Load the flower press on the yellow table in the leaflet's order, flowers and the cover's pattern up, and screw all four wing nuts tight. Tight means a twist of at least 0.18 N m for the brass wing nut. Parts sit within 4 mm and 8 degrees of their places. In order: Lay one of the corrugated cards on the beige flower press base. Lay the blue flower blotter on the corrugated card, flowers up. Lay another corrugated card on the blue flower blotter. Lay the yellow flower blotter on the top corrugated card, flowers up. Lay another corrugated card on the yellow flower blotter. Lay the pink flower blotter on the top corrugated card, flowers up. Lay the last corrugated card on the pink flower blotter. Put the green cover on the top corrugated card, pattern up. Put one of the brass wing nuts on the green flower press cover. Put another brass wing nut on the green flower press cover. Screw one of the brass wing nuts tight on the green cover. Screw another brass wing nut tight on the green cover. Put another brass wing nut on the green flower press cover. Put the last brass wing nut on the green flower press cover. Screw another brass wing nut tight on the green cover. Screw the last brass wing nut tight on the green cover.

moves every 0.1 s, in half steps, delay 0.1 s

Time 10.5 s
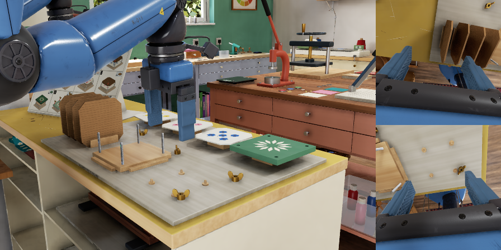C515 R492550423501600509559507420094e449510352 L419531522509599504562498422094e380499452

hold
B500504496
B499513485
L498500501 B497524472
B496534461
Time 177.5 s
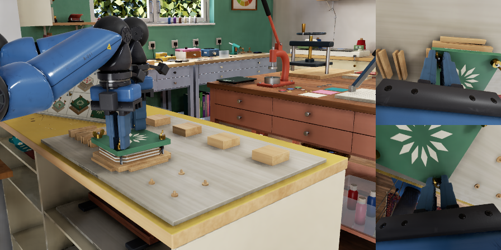C515 R463565446501600500596500473014e427524377 L468565484500600500554500416014e394513457

hold
hold
hold
hold
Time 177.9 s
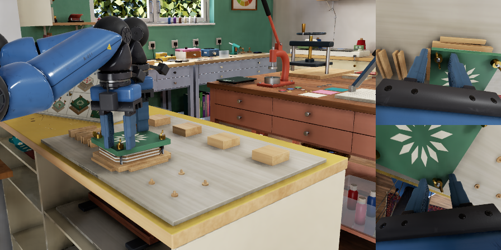C515 R463565446500600500596500474040e427524377 L468565484500600500554500416040e394513457

hold
R500498500500492500500 L500500500500492500500
R500498500500454500500 L500500500500454500500
R500500500500412500500 L500498500500412500500
R500500500500394500500 L500498500500394500500
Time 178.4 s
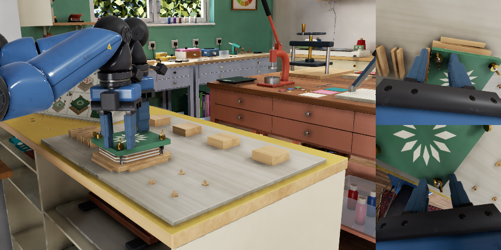C515 R463565446500600500599500489040e427524377 L468565484500600500566500425040e394513457

R500500500500392500500 L500500500500392500500
R500500500500392500500 L500500500500392500500
R498500501500390500500 L500500500500390500500
R498498501500390500500 L500498500500390500500
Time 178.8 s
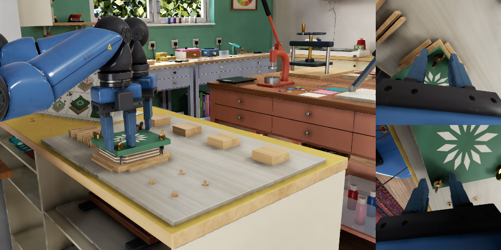C515 R463565446500600500576499565040e427524377 L469565484500600500600500497040e394513457

R499498498499392498500 L500498500500392500500
R500500500499392498500 L500500500500392500500
R500500500498392501500 L499500498500392500500
R500498500498390501500 L499500498500392500500
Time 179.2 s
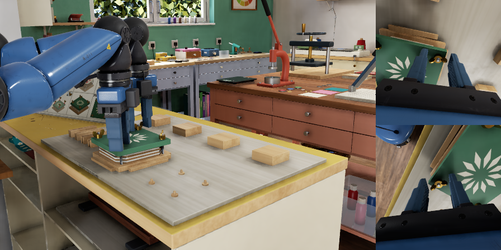C515 R463565446501600500503500600040e427524377 L469565484500600500569500572040e394513457

R500500500500390500500 L500500500500390500500
R500500500500392500500 L498500501500390500500
R499500498500392500500 L498498501500392500500
R499500498500392500500 L500498500499392498500
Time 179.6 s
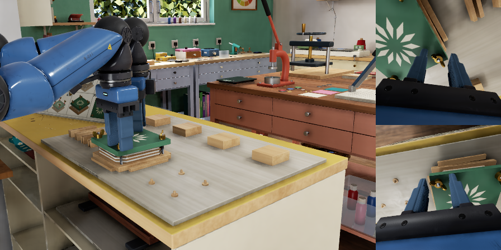C515 R463565446500600500428500569040e427524377 L469565484500600500493500600040e394513457

R500500500499392498500 L500498500499390498500
R500498500499390498500 L499500498500390500500
R500498500500390500500 L500500500498392501500
R500500500500392500500 L500500500500392500500
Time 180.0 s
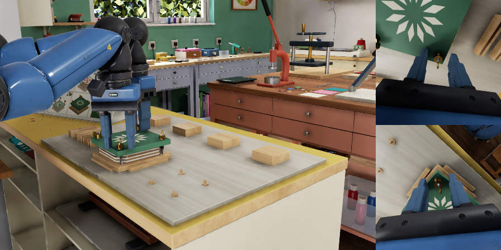C515 R463565446501600500400501493040e427524377 L468565484500600500421500561040e394513457

R500500500500392500500 L500500500500390500500
R500500500500392500500 L500500500500392500500
R500500500499390498500 L500498500500392500500
R500500500499390498500 L499498498499390498500
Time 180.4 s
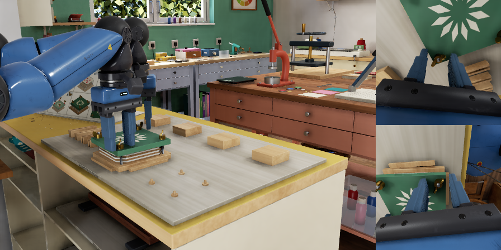C515 R463565446500600500438500422040e427524377 L469565484500600500401500483040e394513457

R497498499500392500500 L500500500499390498500
R499498498500392500500 L500500500500392500500
R500500500500390500482 L500500500500392500482
R500500500500390500500 L500500500500392500500
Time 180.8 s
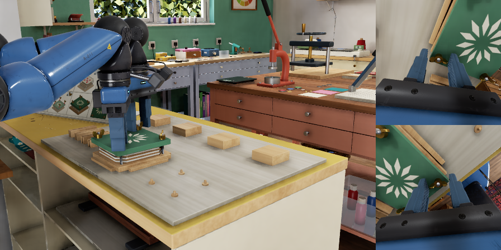C515 R463565446500600500527500404040e427524377 L469565484500600500455500411040e394513457

R500500500500398500500 L500500500500398500500
R500500500500438500500 L500498500500438500500
L500498500500478500500
hold
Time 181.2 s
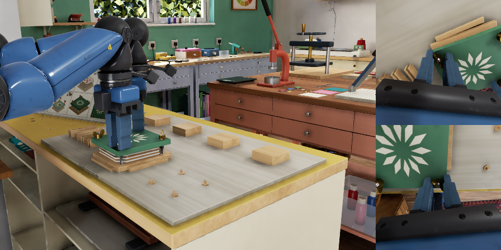C515 R463565446500600500576500435022e427524377 L469565484500600500513500401022e394513457

R500498500500500500478 L499500498500500500478
hold
hold
hold
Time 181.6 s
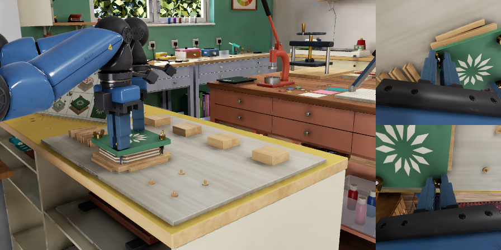C515 R463565446500600500576500436013e427524377 L469565484500600500514500401013e394513457

R499500498500506500500 L498500501500506500500
R499500498500536500500 L498500501500526500500
R499500498500566500500 L498500501500546500500
R499500498500580500500 L498500501500556500500
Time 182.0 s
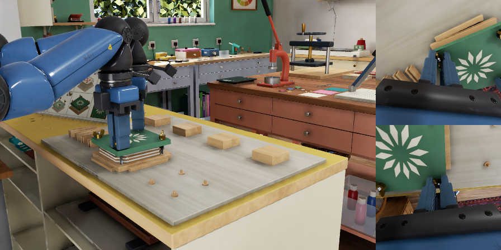C515 R463565446500600500563500422013e427524377 L469565484500600500500500400013e394513457

R499500498500584500500 L500500500500558500500
R499500498500584500500 L500500500500558500500
R499500498500582500500 L500500500500558500500
R499500498500582500500 L498500501500556500500
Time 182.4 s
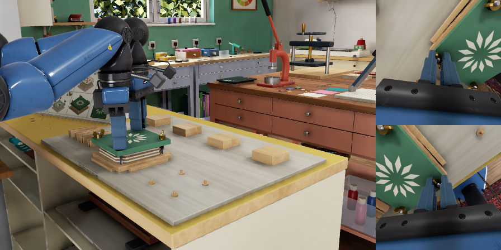C515 R463565446500600500497500400013e427524377 L469565484500600500452500412013e394513457

R499500498500582500500 L498500501500556500500
R499500498500582500500 L498500501500558500500
R499500498500584500500 L498500501500558500500
R500500500500584500500 L498500501500558500500
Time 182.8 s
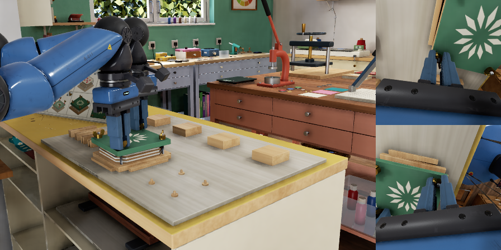C515 R463565446500600500445500416013e427524377 L469565484500600500423500436013e394513457

R500500500500584500500 L498500501500558500500
R500500500500584500500 L500500500500558500500
R500500500500580500500 L498500501500556500500
R499500498500552500500 L497500499500536500500
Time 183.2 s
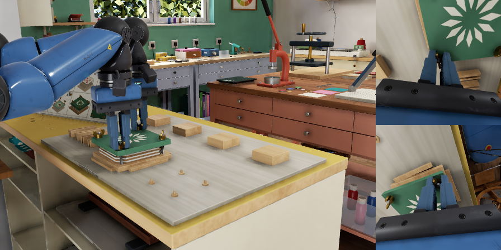C515 R463565446500600500405500470013e427524377 L469565484500600500402500479013e394513457

hold
hold
L497500499500504500500
hold
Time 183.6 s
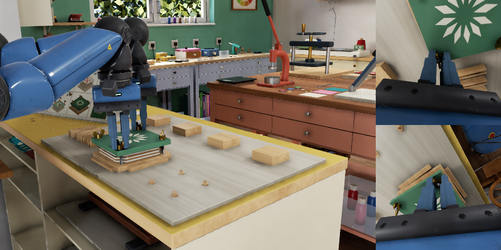C515 R463565446500600500403500476013e427524377 L469565484500600500401500483013e394513457

R500500500500504500527 L497500499500502500527
hold
hold
hold
hold
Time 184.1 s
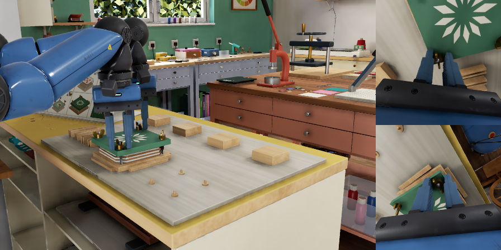C515 R463565446500600500403500477032e427524377 L468565484500600500401500484029e394513457

hold
R500496500 L500496500
R499484498 L500484500
R501470497502502499520 L498470501502500499520
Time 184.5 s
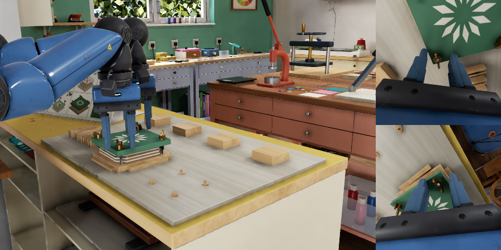C515 R463564446500600500403500478040e427524377 L468564484500600500401500484040e394513457

R502456486511504494500 L488458506506498490500
R503450471520506487500 L472450510509496479500
R504454460527508482500 L460454514512494471500
R506462454530508480500 L456460516515492468500
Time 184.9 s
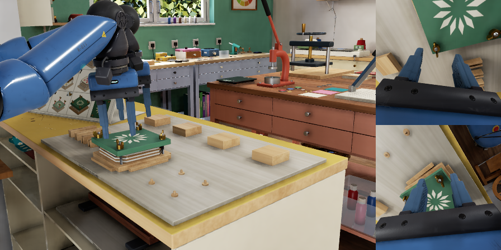C515 R464556443505600508402507481051e425525372 L466556485508600504402509483060e388517455

R507468453531510482500 L455466517516490467500
R509470452531510482500 L456470519516490467500
R510472454532510479500 L456472519516492465500
R508472455530508480500 L457472518515492468500
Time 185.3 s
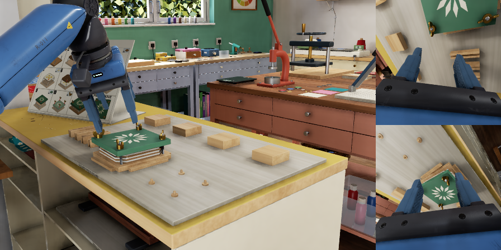C515 R465548433521593530403524491060e415527354 L456548489532593516409535480060e370524450

R506474463525508483500 L464474514513494473500
R504480473519506488500 L472480512509496479500
R503490485510502493500 L485492506
L497500504501498497500
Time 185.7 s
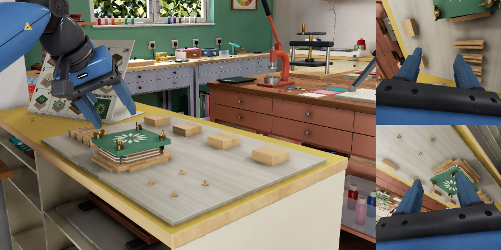C515 R467543425534583545407537503060e403524338 L448543492550583526419555480060e354527443

L504500503
hold
hold
hold
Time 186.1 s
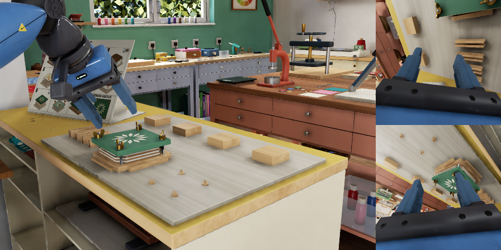C515 R467543424535582546407538503060e402524337 L448543493551582527420556479060e353527443

R497500499 L496500497
R497500499
L500500500
hold
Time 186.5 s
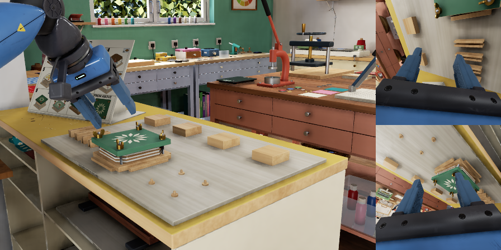C515 R467543424535582546408538503060e402524337 L447543492551582527420556480060e353527442

hold
hold
hold
hold
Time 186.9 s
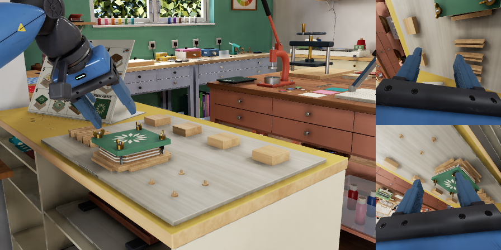C515 R467543424535582546407538503060e402524337 L447543492551582527420556479060e353527443

hold
hold
hold
hold
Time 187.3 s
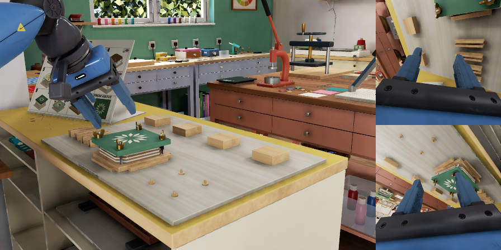C515 R467543424535582546407538503060e402524337 L447543492551582527420556479060e353527443

hold
hold
hold
hold
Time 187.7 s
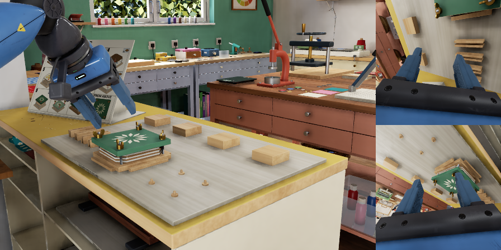C515 R467543424535582546407538503060e402524337 L447543492551582527420556479060e353527443

done
